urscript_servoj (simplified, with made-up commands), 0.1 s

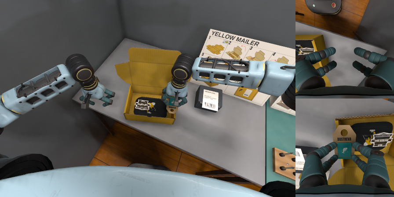R joints 82 29 -103 97 80 -75 -15, 446 -80 921, 0 -1 -100, 7 100 -1, 34, tips 19 -26 131, 19 25 130, -19 25 130, -19 -26 130. L joints 31 58 -45 119 62 -95 -43, 395 250 936, 0 1 -100, 3 100 1, 36, tips 19 26 110, 19 -26 110, -19 -26 111, -19 26 111. Torso joints 783. Base. Head 6 59. Camera 121 8 1467, 51 5 -86, 10 -100 0
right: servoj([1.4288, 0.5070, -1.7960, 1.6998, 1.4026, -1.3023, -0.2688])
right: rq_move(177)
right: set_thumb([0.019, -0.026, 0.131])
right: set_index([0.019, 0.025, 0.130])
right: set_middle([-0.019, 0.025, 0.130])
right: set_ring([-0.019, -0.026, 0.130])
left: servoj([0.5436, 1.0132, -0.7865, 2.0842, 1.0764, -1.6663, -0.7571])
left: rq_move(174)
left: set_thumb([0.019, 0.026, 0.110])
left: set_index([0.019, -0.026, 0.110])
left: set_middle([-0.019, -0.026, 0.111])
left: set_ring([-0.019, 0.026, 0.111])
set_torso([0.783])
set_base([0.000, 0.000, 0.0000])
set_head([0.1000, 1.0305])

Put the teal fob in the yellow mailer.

right: servoj([1.4145, 0.3171, -1.7827, 1.5458, 1.4179, -1.3030, -0.2812])
right: rq_move(210)
right: set_thumb([0.019, -0.019, 0.129])
right: set_index([0.019, 0.014, 0.127])
right: set_middle([-0.019, 0.013, 0.127])
right: set_ring([-0.019, -0.013, 0.127])
left: servoj([0.5429, 1.0139, -0.7859, 2.0850, 1.0773, -1.6654, -0.7570])
left: rq_move(173)
left: set_thumb([0.019, 0.028, 0.110])
left: set_index([0.019, -0.026, 0.111])
left: set_middle([-0.019, -0.027, 0.111])
left: set_ring([-0.019, 0.027, 0.110])
set_base([0.000, 0.000, 0.0001])
set_head([0.1029, 1.0294])
